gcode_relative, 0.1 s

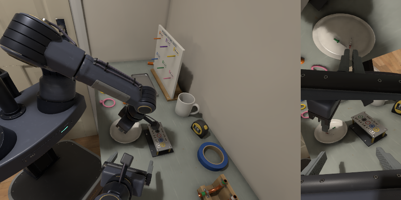R 515 56 82, -22 81 -54, 96 26 0, 110. L 392 173 42, -41 0 -91, 1 -100 0, 6. Camera 645 -166 591, -29 68 -67, 88 47 9

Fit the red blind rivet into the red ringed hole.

T2 G91 G1 X0.7 Y0.6 Z-5.2 A0.0 B1.3 C-0.4 S8.0
